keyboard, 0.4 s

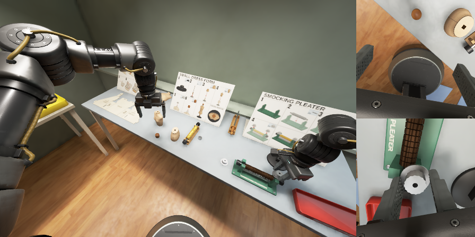R 454 548 214, -1 100 0, 10 1 99, 36. L -133 410 454, 0 100 0, 100 0 -2, 110. Base. Camera 1399, 0 69 72, 100 0 0

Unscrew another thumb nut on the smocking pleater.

R> f1 s1 e45
